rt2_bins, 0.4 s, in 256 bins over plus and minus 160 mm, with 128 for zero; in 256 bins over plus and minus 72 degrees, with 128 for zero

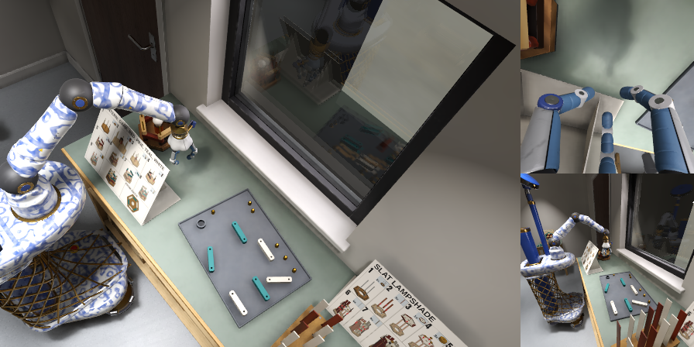R 572 -153 154, 1 1 -100, -19 -98 -1, 44, tips 0 -30 146, 26 15 147, -26 15 146. Base. Camera 54 -871 1423, 47 30 -83, 71 -69 15

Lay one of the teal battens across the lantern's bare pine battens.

0 95 45 111 128 128 159 178 128 128 128 128 128 128 128 128 128 128 128 128
